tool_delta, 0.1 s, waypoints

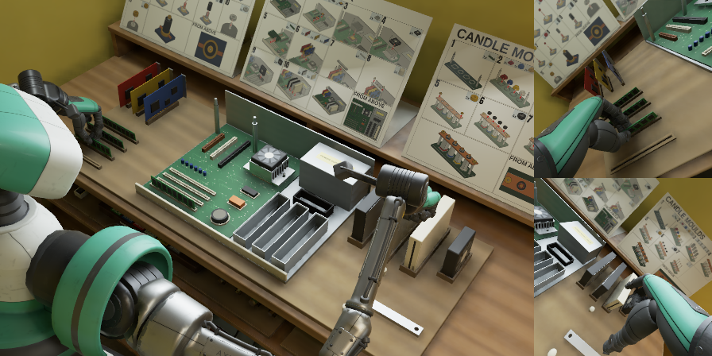R 240 844 791, 1 100 0, 47 -1 88, 72, tips 15 -12 123, 16 106 124, 6 44 75, -10 40 66, -21 39 60. L -425 981 1211, 0 100 0, -62 0 -79, 0, tips 15 -40 124, 25 -54 125, 6 -54 125, -10 -40 62, -21 -39 56. Base. Camera 1026, 0 68 74, 100 0 0

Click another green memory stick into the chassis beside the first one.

R500501500501500501501t500500500i500500500m500500501r500500500l500500500 L505499481500500501500t502483493i497509496m500506497r500500497l500500499 B500500500
